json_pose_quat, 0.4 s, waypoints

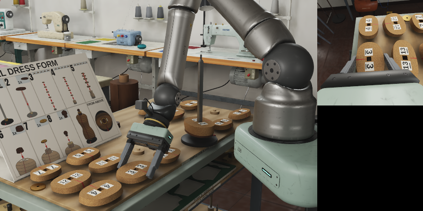R 386 -113 32, 52 48 -71, 68 -73 0, 81. Base. Camera 580 881 492, -24 -93 -27, -97 25 -1
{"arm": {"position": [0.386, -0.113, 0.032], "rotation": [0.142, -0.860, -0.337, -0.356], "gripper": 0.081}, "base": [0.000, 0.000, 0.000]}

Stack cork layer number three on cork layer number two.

{"arm": {"position": [0.383, -0.116, 0.069], "rotation": [0.144, -0.858, -0.343, -0.355], "gripper": 0.073}}
